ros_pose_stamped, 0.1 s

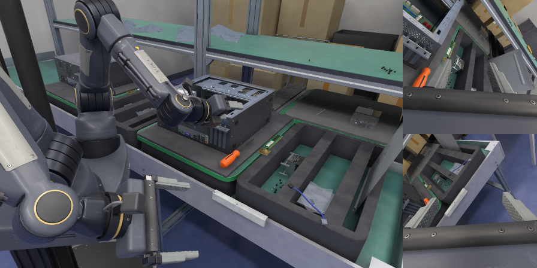R 352 -387 306, 83 32 -47, 5 -87 -50, 110. L 516 2 336, 78 56 -30, 59 -46 66, 62. Camera 334 -728 672, 11 87 -49, 99 -12 2
right_pose: {position: {x: 0.3521, y: -0.3870, z: 0.3058}, orientation: {x: -0.850, y: 0.098, z: -0.458, w: 0.239}}
right_gripper: {position: 0.1100}
left_pose: {position: {x: 0.5165, y: 0.0023, z: 0.3362}, orientation: {x: 0.620, y: 0.516, z: 0.590, w: 0.043}}
left_gripper: {position: 0.0624}

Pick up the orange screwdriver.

right_pose: {position: {x: 0.3519, y: -0.3867, z: 0.3060}, orientation: {x: -0.850, y: 0.098, z: -0.459, w: 0.239}}
left_pose: {position: {x: 0.5009, y: -0.0262, z: 0.3047}, orientation: {x: 0.669, y: 0.406, z: 0.615, w: -0.092}}
